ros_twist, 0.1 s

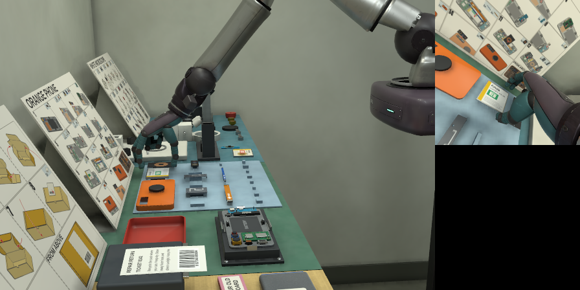R 680 -109 36, 2 0 -100, 100 1 2, 67, tips 15 6 125, 24 88 126, 6 88 125, -10 40 66, -21 39 60. Base. Camera 589 1148 406, -5 -97 -25, -100 6 -2

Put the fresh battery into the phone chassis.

twist: {linear: {x: 0.001, y: 0.004, z: 0.002}, angular: {x: 0.00, y: 0.00, z: 0.00}}
gripper: {position: 0.067}
thumb: {thumb_x: 0.000, thumb_y: 0.000, thumb_z: 0.000}
index: {index_x: 0.000, index_y: 0.000, index_z: 0.000}
middle: {middle_x: 0.000, middle_y: 0.000, middle_z: 0.000}
ring: {ring_x: 0.000, ring_y: 0.000, ring_z: 0.000}
little: {little_x: 0.000, little_y: 0.000, little_z: 0.000}
cmd_vel: {linear: {x: 0.000, y: 0.000}, angular: {z: 0.00}}
